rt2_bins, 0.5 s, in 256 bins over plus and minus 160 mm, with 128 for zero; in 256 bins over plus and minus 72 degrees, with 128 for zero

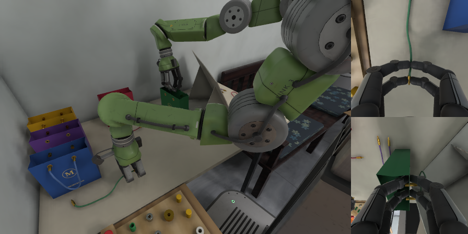R 529 -3 142, -31 1 -95, -4 -100 0, 0, tips 18 -6 146, 18 6 146, -18 5 146, -18 -8 146. L 335 365 34, 1 3 -100, 99 -11 1, 0, tips 18 9 131, 18 -5 131, -18 -9 130, -18 9 130. Base. Camera -17 477 509, 60 -54 -59, -67 -74 -2

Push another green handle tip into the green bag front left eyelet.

0 128 127 128 128 128 128 255 128 128 128 128 128 128 128 128 128 128 128 128 143 27 164 136 124 132 255 128 126 127 128 132 125 128 131 126 128 125 126 128 128 128
